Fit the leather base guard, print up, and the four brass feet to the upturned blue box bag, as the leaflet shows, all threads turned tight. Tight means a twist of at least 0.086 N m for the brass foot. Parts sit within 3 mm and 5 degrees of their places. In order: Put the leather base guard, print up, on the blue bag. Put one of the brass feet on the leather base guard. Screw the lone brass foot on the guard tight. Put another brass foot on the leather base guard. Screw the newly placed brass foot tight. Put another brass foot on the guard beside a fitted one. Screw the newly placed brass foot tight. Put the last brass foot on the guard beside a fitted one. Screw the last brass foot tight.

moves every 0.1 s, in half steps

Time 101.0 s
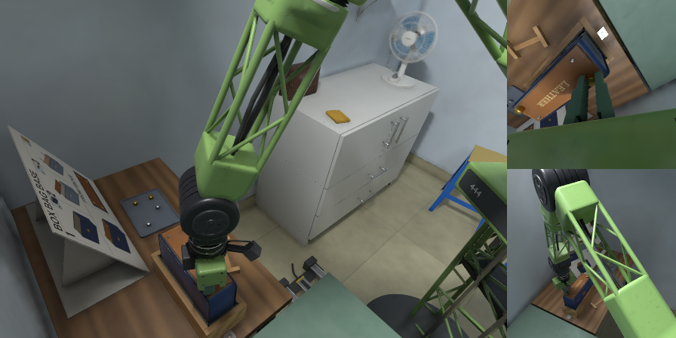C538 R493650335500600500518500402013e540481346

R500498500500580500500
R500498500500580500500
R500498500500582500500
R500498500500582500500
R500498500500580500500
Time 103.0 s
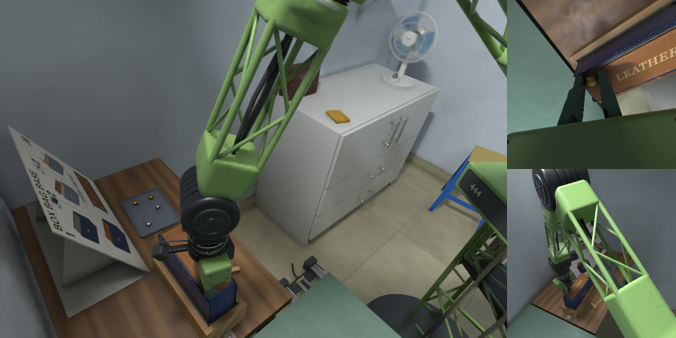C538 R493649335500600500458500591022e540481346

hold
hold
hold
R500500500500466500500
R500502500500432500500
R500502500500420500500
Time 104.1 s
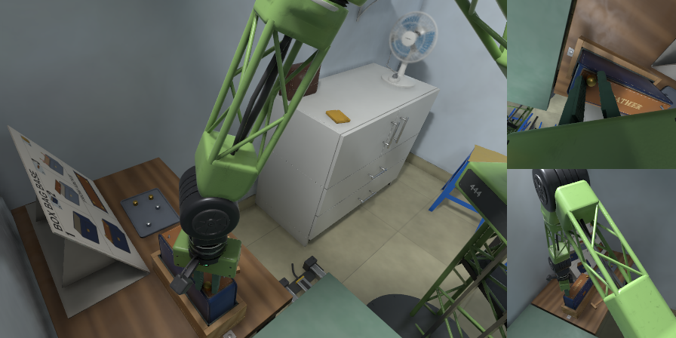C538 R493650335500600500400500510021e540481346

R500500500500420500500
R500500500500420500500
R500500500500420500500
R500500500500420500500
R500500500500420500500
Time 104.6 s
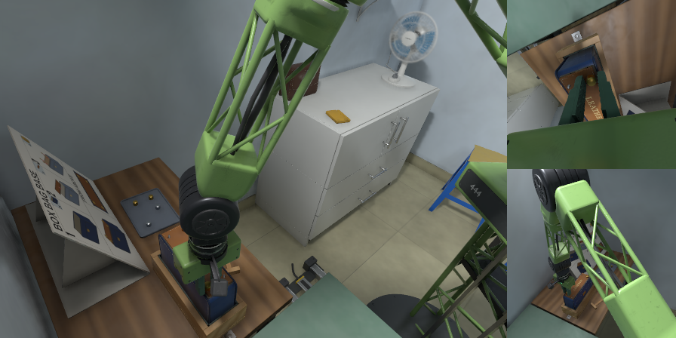C538 R493650335500600500422500437021e540481346

R500500500500420500500
R500500500500420500500
R500500500500420500500
R500500500500420500500
R500500500500420500500
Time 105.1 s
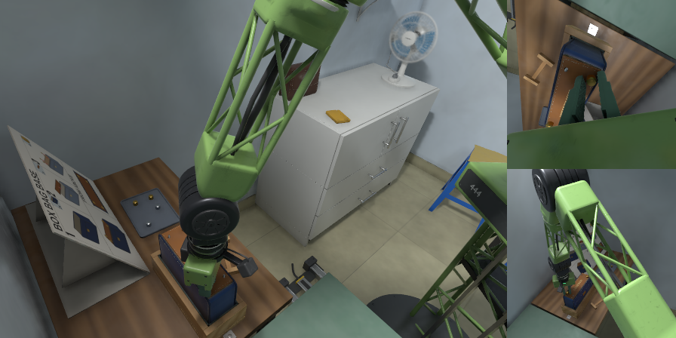C538 R493650335500600500489500401021e540481346

R500500500500420500500
R500500500500420500500
R500500500500420500500
R500500500500420500500
R500500500500420500500
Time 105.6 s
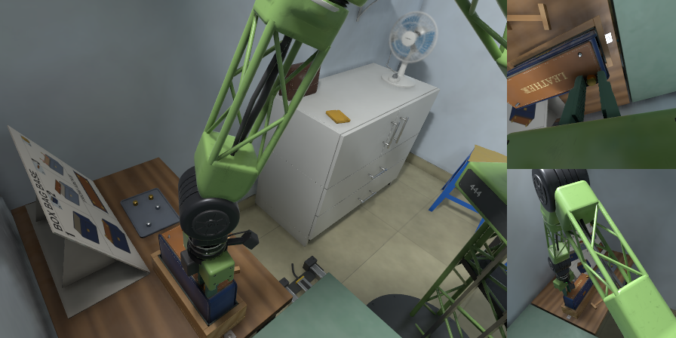C538 R493650335500600500562500421021e540481346

R500500500500420500500
R500500500500420500500
R500500500500420500500
R500500500500420500500
R500500500500420500500
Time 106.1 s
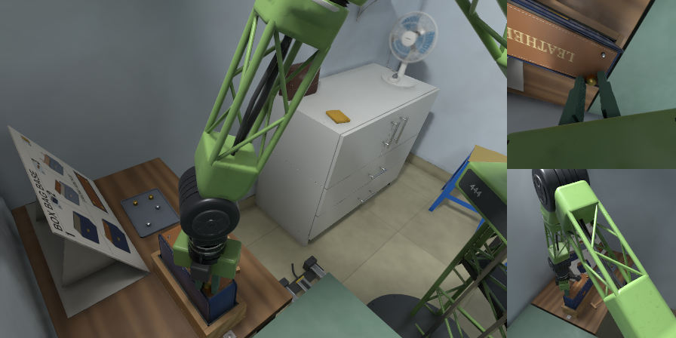C538 R493650335500600500599500487021e540481346

R500500500500420500500
R500500500500420500500
R500500500500420500500
R500500500500420502500
R500500500500420502500
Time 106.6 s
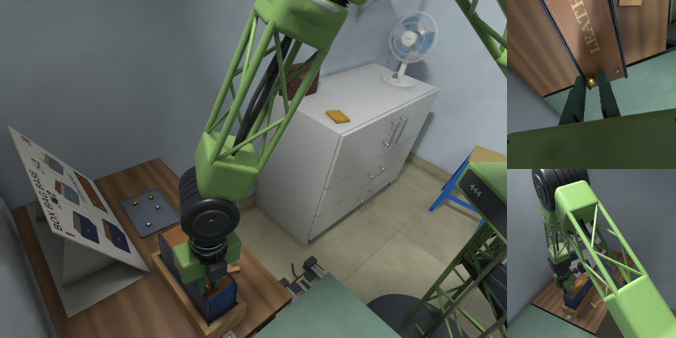C538 R493650335500600500580500560021e540481346

R500500500500420500500
R500500500500420500500
R500500500500420500500
R500500500500420500500
R498500500500438500479
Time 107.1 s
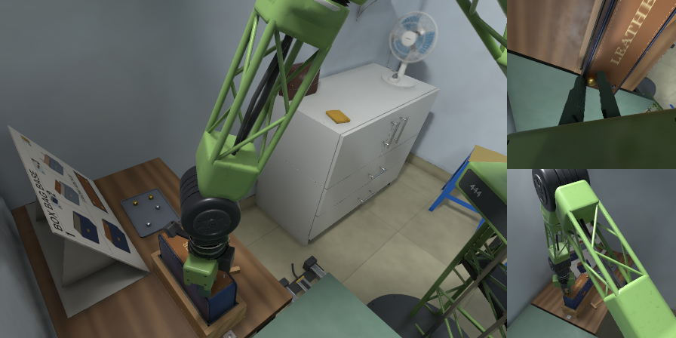C538 R493650335500600500515500599021e540481346

R500500500500468500500
R500500500500490500500
R500500500500498500500
hold
hold
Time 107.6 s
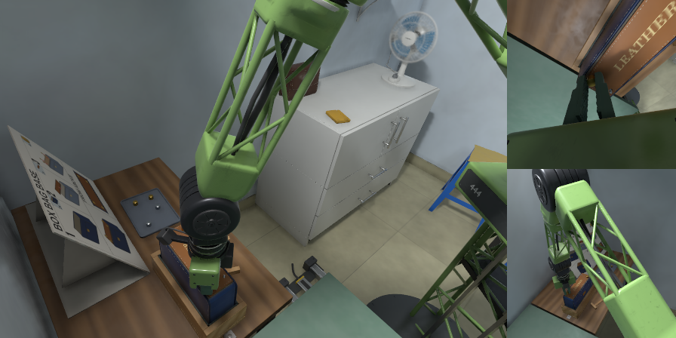C538 R493650335500600500500500600014e540481346

hold
hold
R500500500500534500500
R500500500500568500500
R500500500500580500500
R500500500500580500500
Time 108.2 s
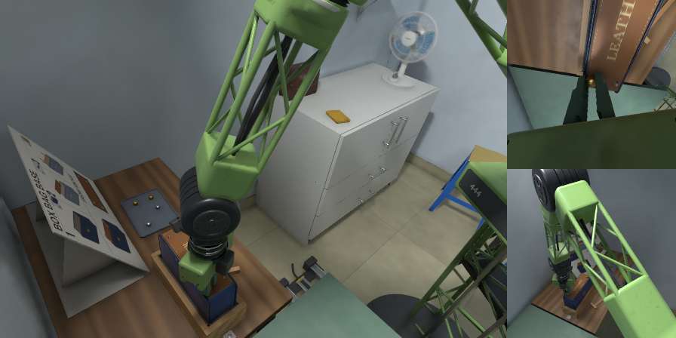C538 R493650335500600500547500588014e540481346

R500500500500580500500
R500500500500580500500
R500498500500580500500
R500498500500580500500
R500500500500578500500
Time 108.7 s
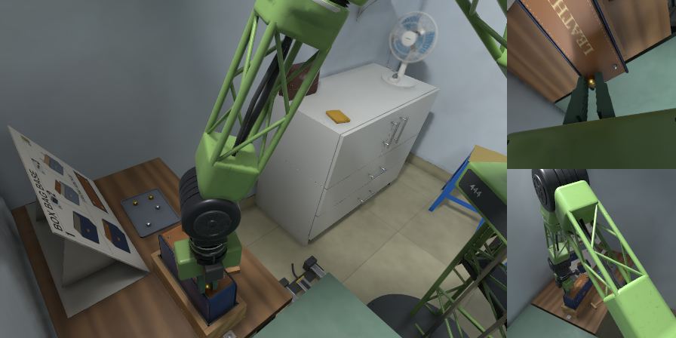C538 R493650335500600500595500530014e540481346

R500498500500578500500
R500498500500580500500
R500498500500580500500
R498498500500580500500
R498498500500580500500
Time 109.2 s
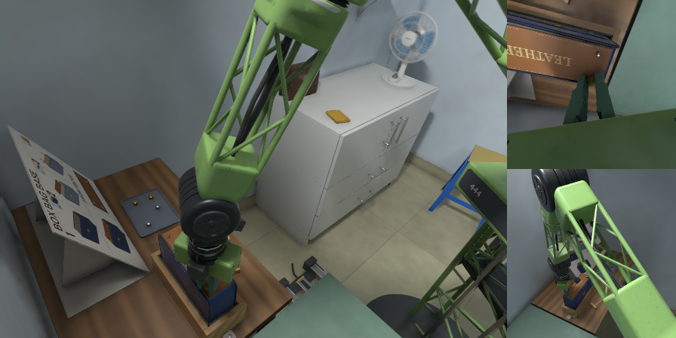C538 R493650335500600501589500455014e540481346

R498500502500580502500
R500500502500580502500
R500498500500580500500
R498498500500580500500
R498498500500580500500
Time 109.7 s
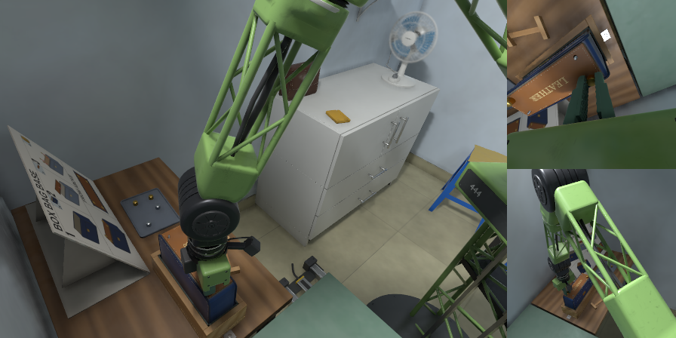C538 R493650335500600500533500405013e540481346

R500498502500580500500
R500498502500580500500
R500500500500580500500
R500500500500580500500
R500498500500580500500
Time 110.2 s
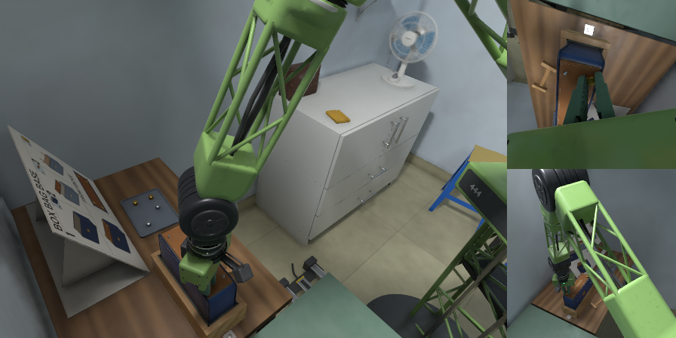C538 R493650335501600500458500409014e540481346

R500498500500582500500
R500500500500582500500
R500500500500580500500
R500500500500580500500
R500500500500564500510
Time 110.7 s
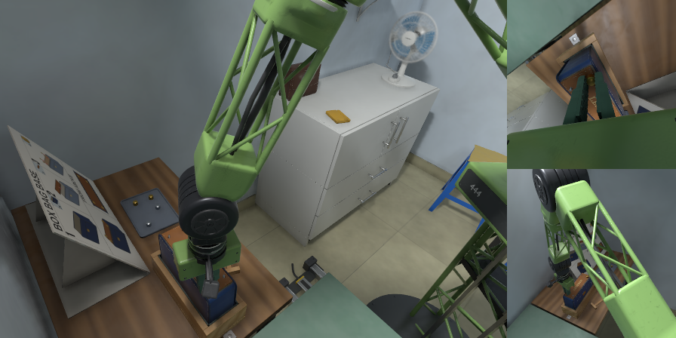C538 R493650336501600500407500463014e540481346

R500500500500532500507
R500500500500510500500
hold
hold
hold
R500480502500494500500
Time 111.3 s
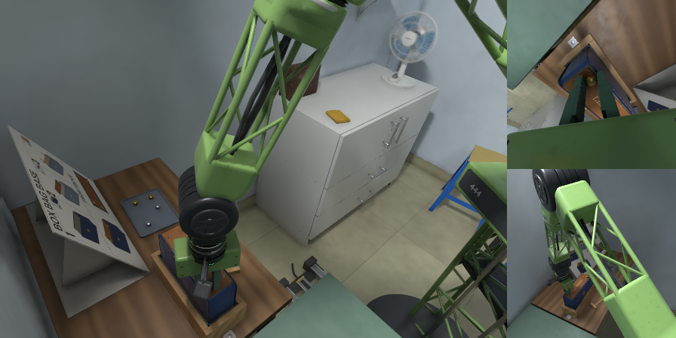C538 R493650336500600500404500471021e540481346

R495460507500488500500
R477462532500480500500
R456478559500474500509
R444490577500470500500
R441494582500468502500
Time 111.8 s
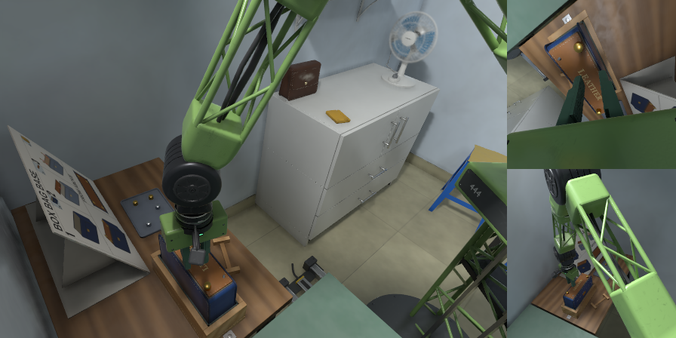C538 R484642347500600500412500452030e541478356

R439500582500466500500
R439502584502466500500
R439500584502468500500
R439500582500468500500
R439500582500466502500
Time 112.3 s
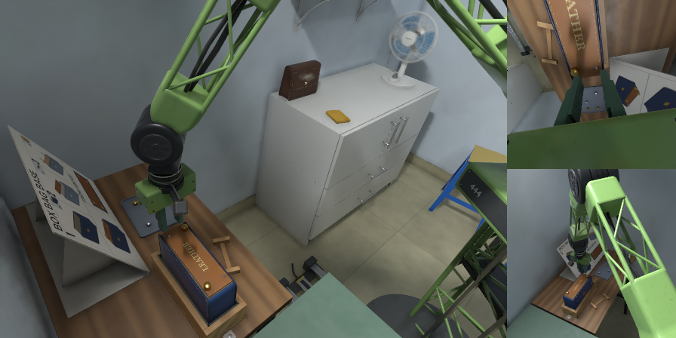C538 R467642370501600500432500427030e534485372

R441502582500466502500
R439500582500468500500
R439500582502468500500
R439500584502468502500
R439498582500468502500
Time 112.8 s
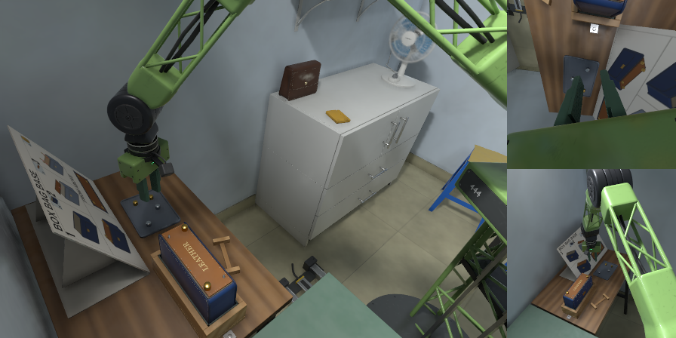C538 R450642392500600500459500409030e529494387

R439504582500466500500
R439510582502466500500
R444522579502468500500
R446536575500468502500
R451558564500466502500
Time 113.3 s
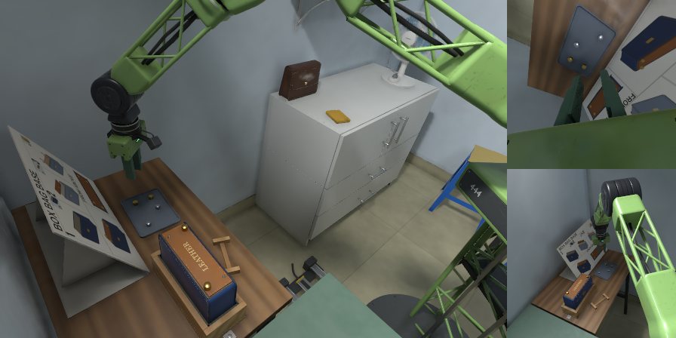C538 R433646414500600500490500401030e522511401

R461576551500468502500
R475588532502470500500
R487588516502470500500
R495578505500476502500
R500566502500482502500
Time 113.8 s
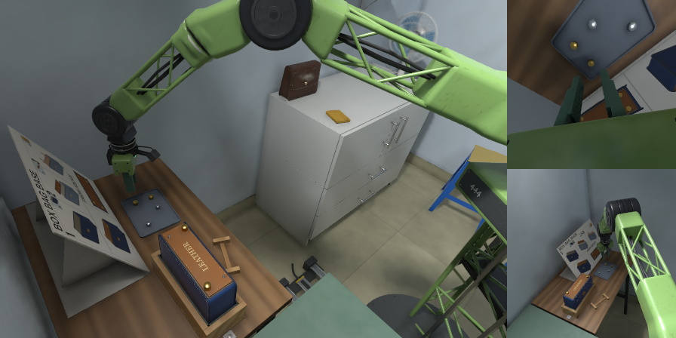C538 R427669422500600500518500402030e515532407

R500544500
R500528498
R500514500
R500508500
R500504500500498500500
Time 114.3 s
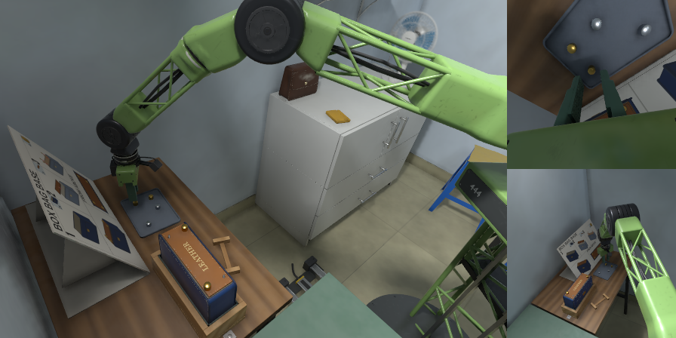C538 R427676423500600500522500403030e514538407

hold
hold
R500520500500502500495
R502540500
R502544500500500500500
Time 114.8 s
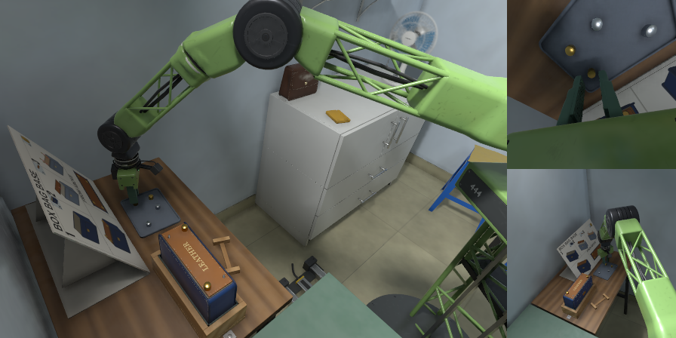C538 R427681423500600500522500403025e513541407

R500532500
R500516500
hold
hold
R500500500500500500475
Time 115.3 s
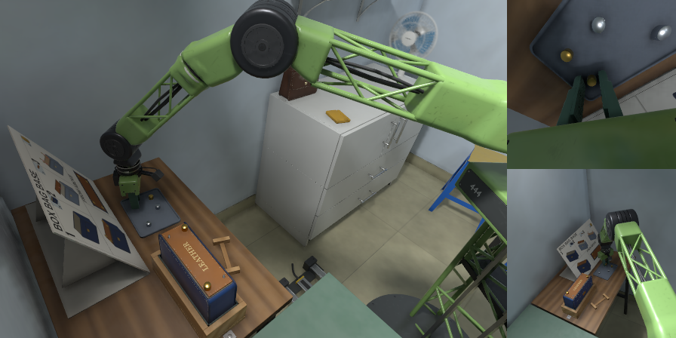C538 R427685423500600500523500403025e512545407

hold
hold
hold
hold
hold
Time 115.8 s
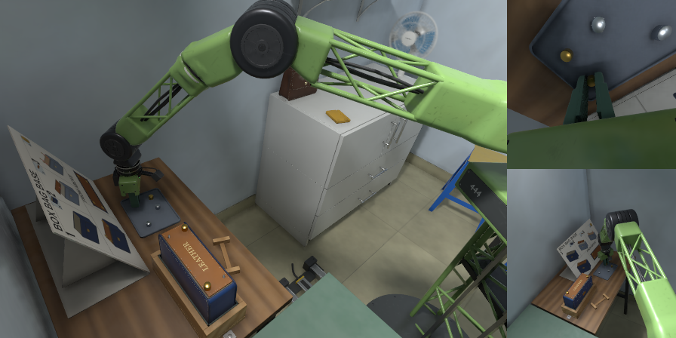C538 R427685423500600500523500403013e512545407

hold
hold
R500480500500492500500
R500458500500484500500
R500444500500474500500
R500442500500466500500
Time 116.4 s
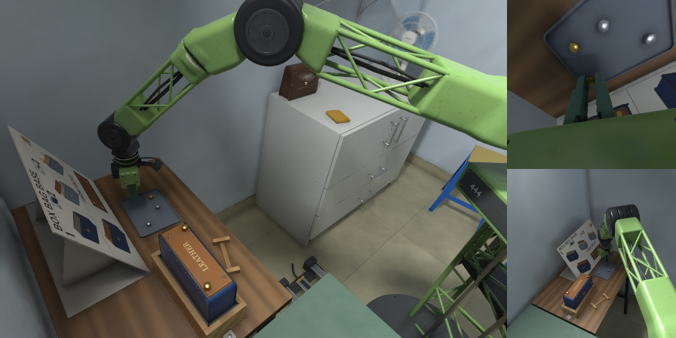C538 R427676423500600500538500407013e514539407

R502440498500464500500
R500438498500462500500
R503440495500462498500
R506442491500464498500
R511442488500464500500
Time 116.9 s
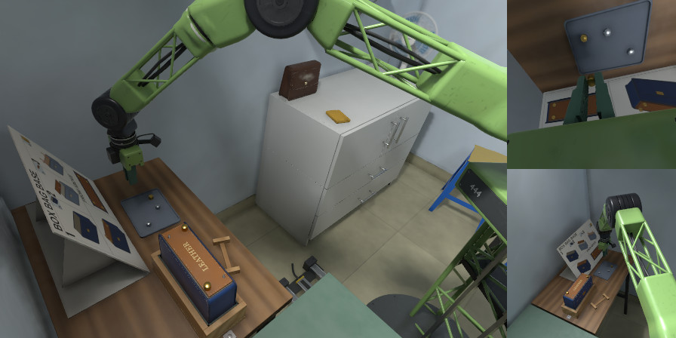C538 R428659421500600500568500426013e517526406

R512442482500462500500
R517448475500462500500
R518452469500464500500
R523458464500464498500
R528466461500462498500
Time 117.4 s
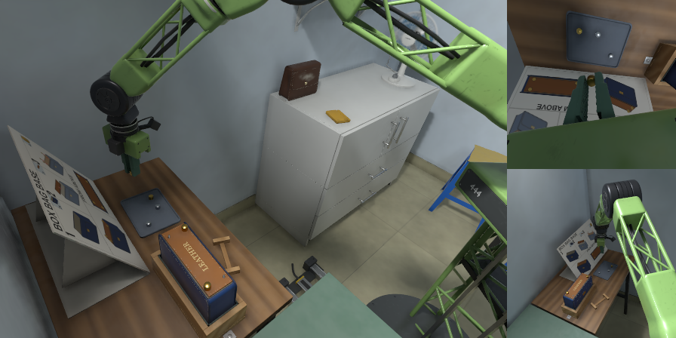C538 R434646413500600500590500455013e522511401

R531474457500462500500
R532480453500464500500
R532488449500464500500
R534494450500462498500
R534496452500462498500
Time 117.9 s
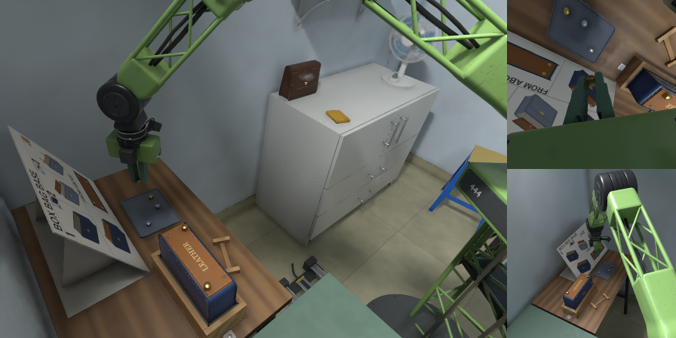C538 R443642400500600501600500490013e526500393

R534498450500462500500
R534500450500464500500
R534500452498464500500
R534500450498462500500
R534500450500462498500
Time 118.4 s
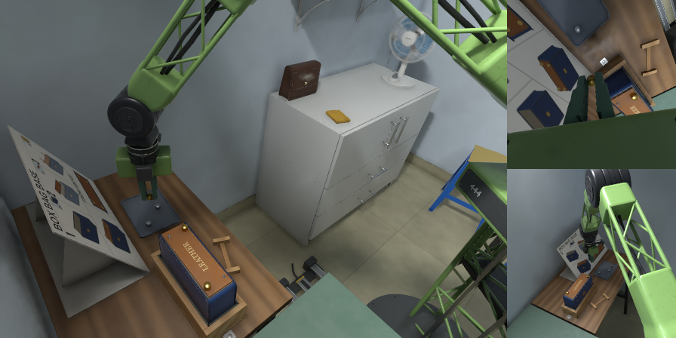C538 R453642386499600500596501527013e530493384

R534500450500464498500
R534500450500464500500
R534498452500464500500
R534500450500462500500
R534502450500462500500
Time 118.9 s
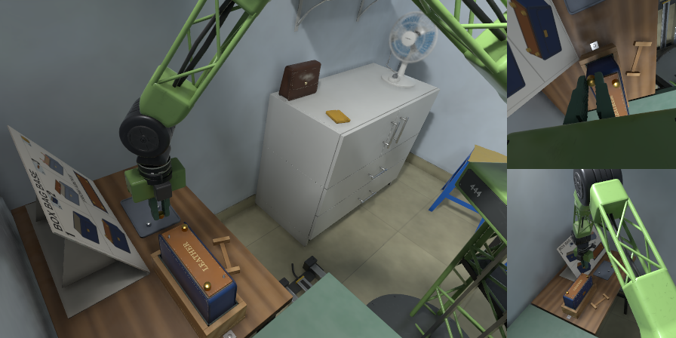C538 R463642372500600500581500559013e533487375

R531502455500466500500
R523504466500478500500
R517510477500490498500
R509508487498496498500
R503504495498498500500
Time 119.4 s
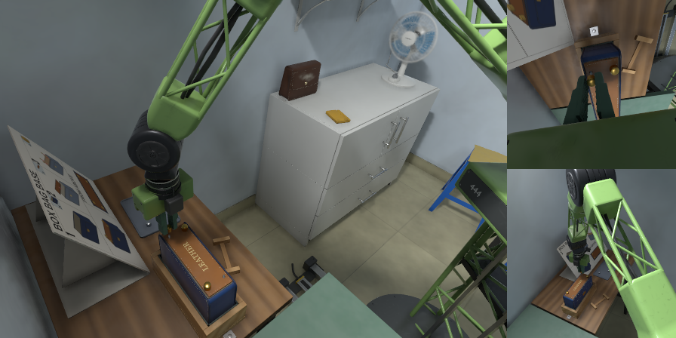C538 R468644365500600500571500570013e534486369

R500502498500498500500
hold
hold
hold
hold
R500504500
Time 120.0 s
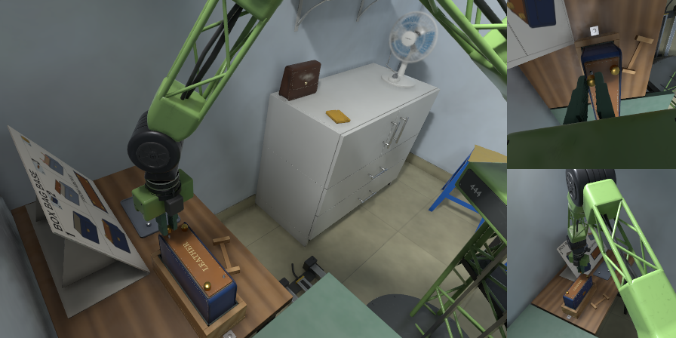C538 R468644365500600500570500571013e534486369

R500508502
R500510502
R500510500
R500510500
R500510500
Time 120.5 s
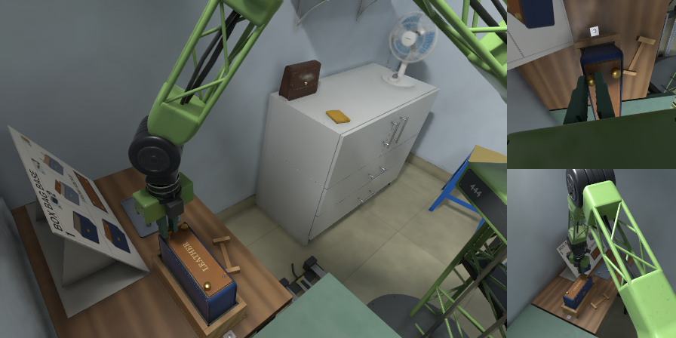C538 R468647365500600500570500571013e533488369

R500508500
R500508500
R500508500
R500506500
R500504500
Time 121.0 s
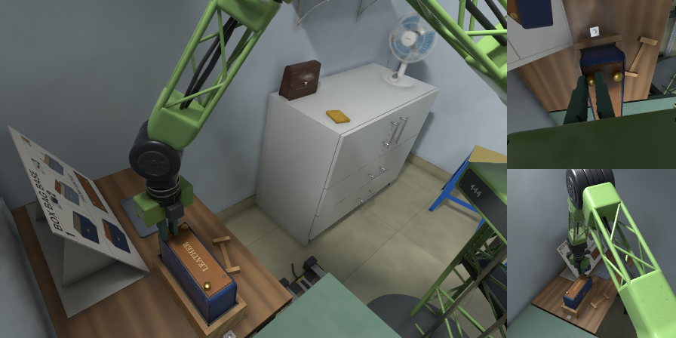C538 R468649365500600500570500571013e532489369

R500506500
R500506500
R500500500
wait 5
R500500500500534500500
R500500500500570500500
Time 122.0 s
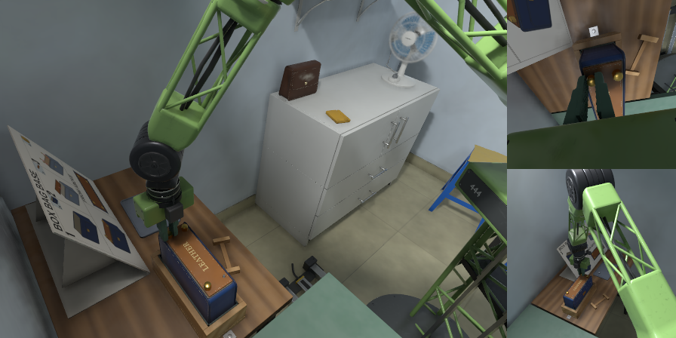C538 R468649365500600500578500563013e532490369

R500502500500580500500
R500502500500578500500
R500502500500580500500
R500502500500580500500
R500502500500580500500
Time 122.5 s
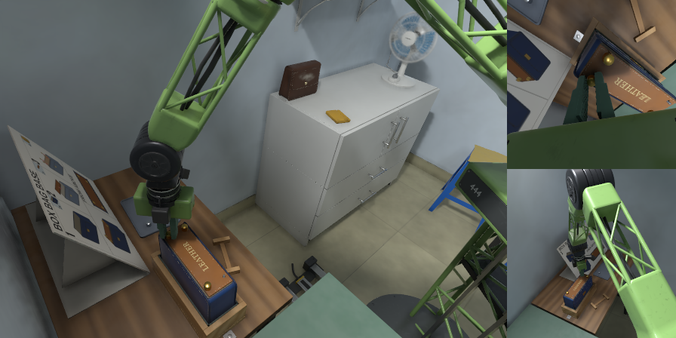C538 R468649365500600500600500491013e532490369

R500500500500580500500
R500500500500580500500
R500500500500580500500
R500500500500580502500
R500500500500580502500
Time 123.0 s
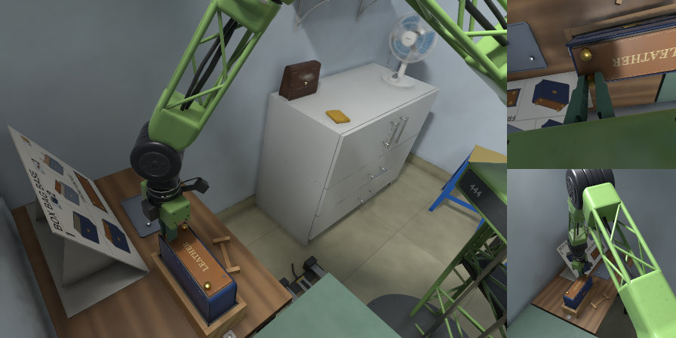C538 R468649365500600500565500424013e532489369

R500500500500580500500
R500500500500578500500
R500500500500578500500
R500500500500580500500
R500500500500580500500
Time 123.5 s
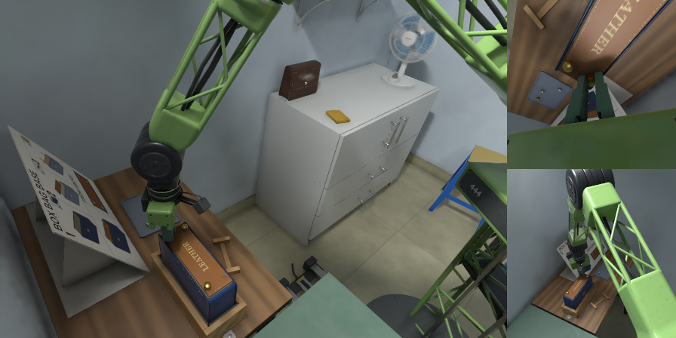C538 R468649365500600500494500400013e532489369

R500500500500580500500
R500500500500580500500
R500500500500580500500
R500500500500580500500
R500500500498580500500
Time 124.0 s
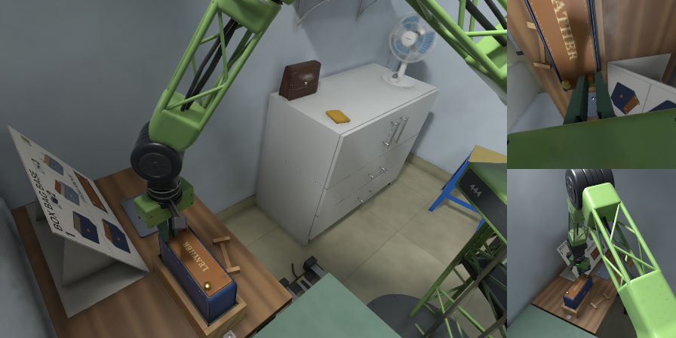C538 R468649365500600500426500433013e532489369

R500500500498580500500
R500500502500580500500
R500500502500580500500
R500500500500580500500
R500500500500580500500
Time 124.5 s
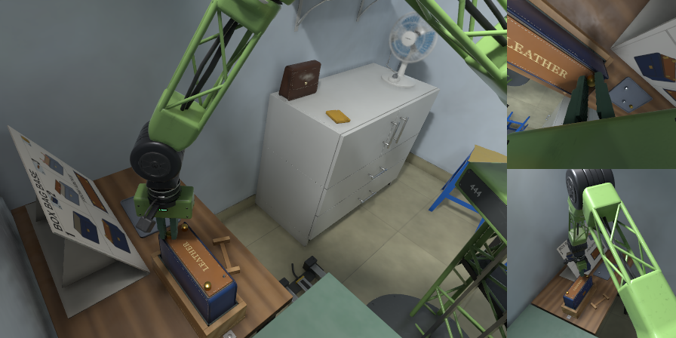C538 R468649365500600500400500504013e532489369

R500500500500580500500
R500500502500580500500
R500500502500580500500
R500500502500580500500
R500500500500580500500
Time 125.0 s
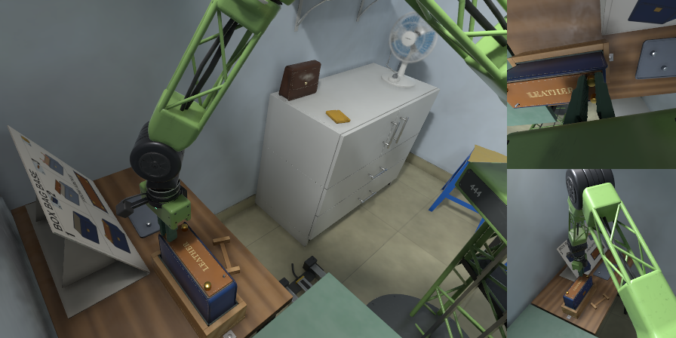C538 R468649365500600500432500573013e532489369

R500500500500580500500
R500500500500570500510
R500500500500538500508
R500500500500510500500
hold
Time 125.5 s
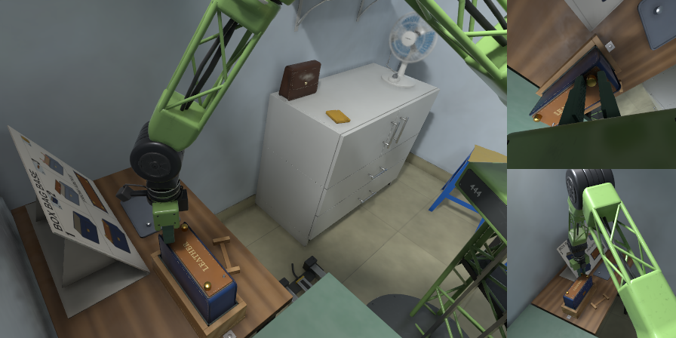C538 R468649365500600500473500596021e532490369

R500500500500500500500
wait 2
R502500500500466500500
R502498500500430500500
R500498500500420500500
R500500500500420500500
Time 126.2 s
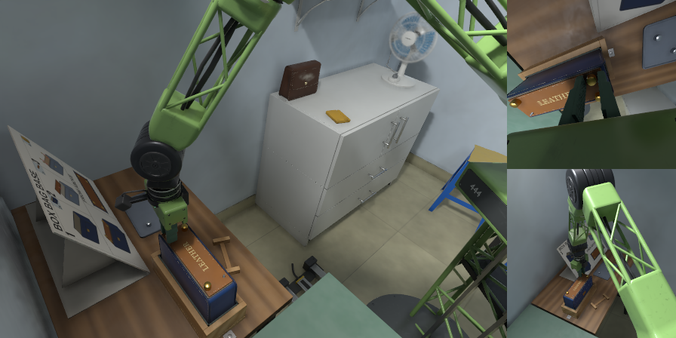C538 R468649365500600500437500577021e532489369

R500500500500420500500
R500500500500420500500
R500500500500420500500
R500500500500420500500
R500500500500418500500
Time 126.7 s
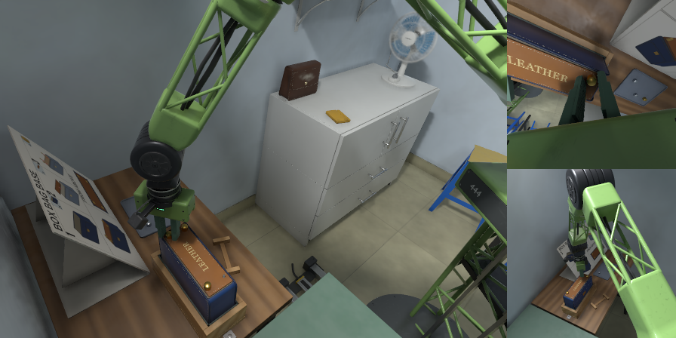C538 R468649365500600500401500511021e532489369

R500500500500418500500
R500500500500420500500
R500500500500420500500
R500500500500420500500
R500500500500420500500
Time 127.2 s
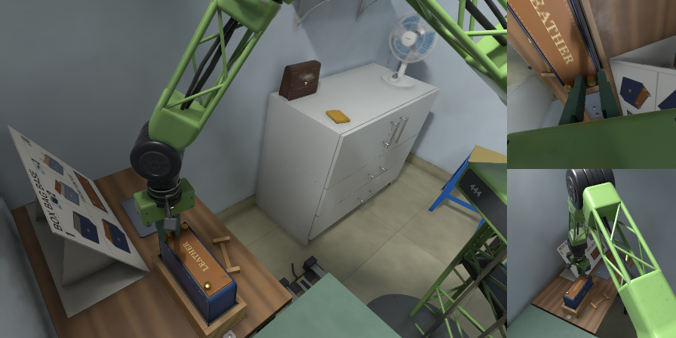C538 R468649365500600500422500437021e532489369

R500500500500420500500
R500500500500420500500
R500500500500420500500
R500500500500420500500
R500500500500420500500
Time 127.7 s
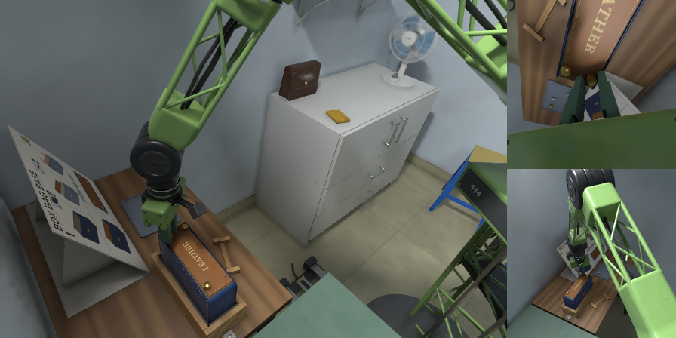C538 R468649365500600500488500401021e532489369

R500500500500420500500
R500500500502420500500
R500500500502420500500
R500500500500420500500
R500500500500418500500
